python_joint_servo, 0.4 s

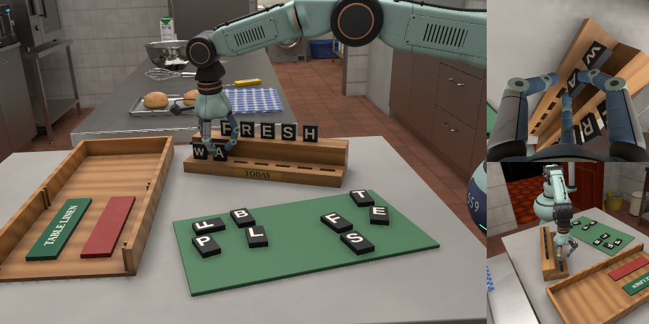R joints 21 67 35 -4 73 91, 639 -280 74, -4 -9 -99, -35 -93 10, 36, tips 0 -24 145, 24 12 146, -24 12 146. Torso joints 311. Base. Camera 596 841 481, -2 -93 -37, -100 4 -4
arm.servo_j([0.372, 1.172, 0.612, -0.072, 1.278, 1.582])
arm.gripper.move(0.036)
arm.move_thumb(0.000, -0.024, 0.145)
arm.move_index(0.024, 0.012, 0.146)
arm.move_middle(-0.024, 0.012, 0.146)
torso.move(0.311)
base.move(0.000, 0.000, 0.000)

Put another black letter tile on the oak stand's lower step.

arm.servo_j([0.372, 1.155, 0.634, -0.072, 1.274, 1.583])
arm.gripper.move(0.045)
arm.move_thumb(0.000, -0.031, 0.146)
arm.move_index(0.027, 0.015, 0.146)
arm.move_middle(-0.027, 0.016, 0.146)
